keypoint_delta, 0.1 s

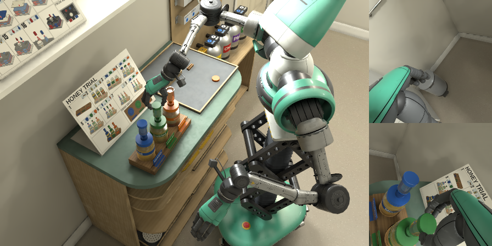R -122 1039 1033, -1 100 -1, -96 -1 -27, 35, tips 15 21 124, 24 70 125, 6 71 125, -10 43 56, -22 42 50. L 72 1113 550, 1 100 -1, 79 0 61, 96, tips 15 12 123, 21 -106 124, 4 -106 125, -12 -107 122, -28 -104 102. Base. Camera 2083, 0 74 67, 100 1 0

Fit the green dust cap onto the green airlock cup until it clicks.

R500503500484500496515500504t503538486i498481494m500483494r500500501l501499500 L500500500 B500500500
